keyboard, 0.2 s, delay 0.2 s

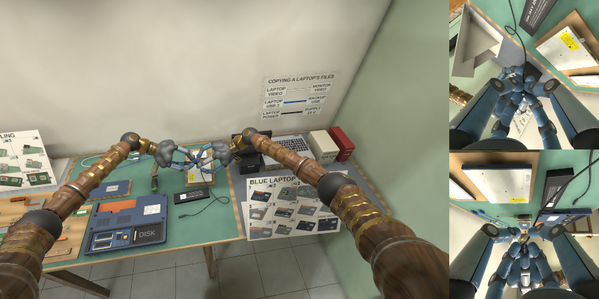R -111 801 639, -80 60 -8, -35 -57 -75, 28, tips 0 -23 179, 24 0 179, 0 24 179, -24 0 179. L -157 774 634, 82 57 9, -57 82 0, 6, tips 0 12 178, 14 1 177, 0 -13 178, -12 0 177. Base. Camera 952, 0 73 68, 100 0 0

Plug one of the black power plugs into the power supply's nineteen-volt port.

R> a1 r1 j1 x15 thumb 0 -1 -3 index -2 0 -4 middle 0 -2 -4 ring 1 0 -4 L> x6 ring -1 0 0
